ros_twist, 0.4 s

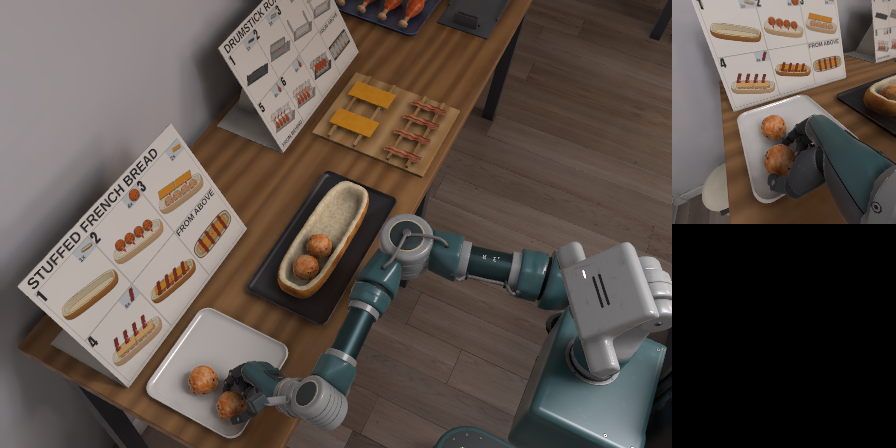R 570 241 29, 42 46 -78, 74 -67 0, 29, tips 16 16 124, 15 75 125, 6 44 69, -10 40 61, -21 40 56. Base. Camera 227 545 1212, 25 -52 -82, -88 -47 3

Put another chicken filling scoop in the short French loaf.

twist: {linear: {x: 0.002, y: -0.034, z: 0.109}, angular: {x: -0.01, y: 0.01, z: -0.03}}
gripper: {position: 0.014}
thumb: {thumb_x: 0.000, thumb_y: 0.000, thumb_z: 0.000}
index: {index_x: 0.000, index_y: 0.000, index_z: 0.000}
middle: {middle_x: 0.000, middle_y: 0.000, middle_z: -0.010}
ring: {ring_x: 0.000, ring_y: 0.001, ring_z: -0.007}
little: {little_x: -0.001, little_y: 0.000, little_z: -0.006}
cmd_vel: {linear: {x: 0.000, y: 0.000}, angular: {z: 0.000}}
